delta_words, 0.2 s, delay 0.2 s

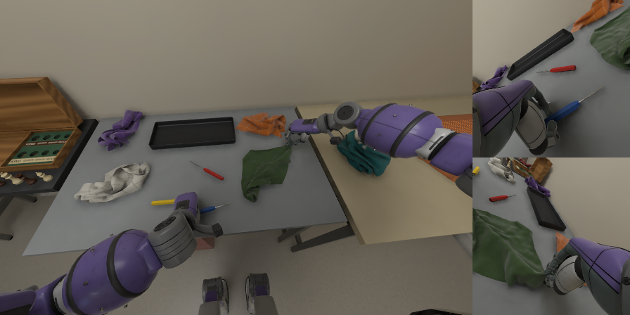R 228 495 417, -6 100 4, -84 -7 54, 0, tips 17 46 121, 23 56 126, 6 51 123, -10 43 56. L -130 527 149, 0 100 0, 26 0 -97, 3, tips 18 -33 107, 18 -58 108, 7 -45 63, -10 -42 56. Base. Head -5 55. Camera 1342, 0 82 57, 100 0 0

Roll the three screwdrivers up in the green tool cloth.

R right 1 up 1t501518491i497485494m499492496r500500500 L left 18 down 2 near 5 cw 4 close 3t500492496i501508496m500500500r500500500
